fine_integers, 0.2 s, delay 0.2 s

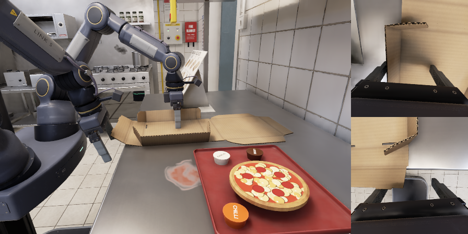R 330 -79 892, 24 12 -96, 9 -99 -10, 110. L 545 108 895, 1 0 -100, 2 -100 0, 104. Base. Camera 511 -633 1170, 4 94 -33, 100 -5 -4
32992,-7887,89159,-30032,-1244,-3689,10985,54491,10774,89452,31378,389,163,10404,0,0,0

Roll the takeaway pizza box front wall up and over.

38219,-7102,92900,-28201,-3812,-1036,11000,54335,10080,88599,31698,417,-45,7758,16,-3,2
